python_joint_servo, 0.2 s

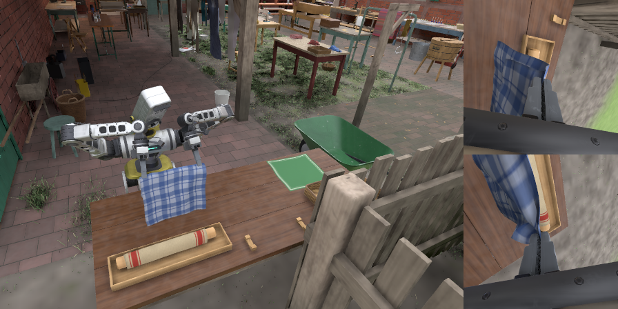R joints 140 24 -99 100 -78 91 -16, 442 -79 320, 56 -10 -83, 83 0 56, 3. L joints 143 40 -104 107 101 -90 -25, 443 170 321, 56 10 -82, 83 0 56, 2. Torso joints 269. Base. Camera 1458 -155 1079, -75 36 -55, 41 91 5
right.servo_j([2.439, 0.427, -1.735, 1.743, -1.360, 1.582, -0.284])
right.gripper.move(0.003)
left.servo_j([2.496, 0.701, -1.807, 1.871, 1.758, -1.573, -0.440])
left.gripper.move(0.002)
torso.move(0.269)
base.move(0.000, 0.000, 0.000)

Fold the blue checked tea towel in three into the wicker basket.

right.servo_j([2.439, 0.427, -1.735, 1.744, -1.361, 1.582, -0.285])
right.gripper.move(0.000)
left.servo_j([2.497, 0.701, -1.807, 1.871, 1.758, -1.574, -0.438])
left.gripper.move(0.000)
